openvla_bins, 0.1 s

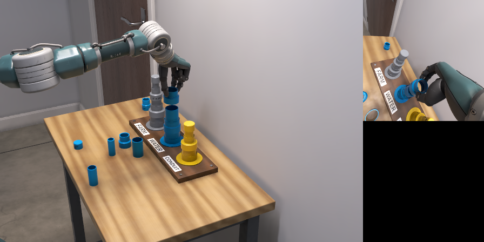R -31 -97 1457, 0 88 47, 52 -40 75, 34, tips 15 20 124, 24 70 125, 6 70 126, -10 43 56, -22 41 51. Base. Camera 796, -1 -88 -47

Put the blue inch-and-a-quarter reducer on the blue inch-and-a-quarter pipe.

128 128 128 128 128 128 52 127 129 128 128 127 128 128 127 127 128 128 127 128 128 128 128 128 128
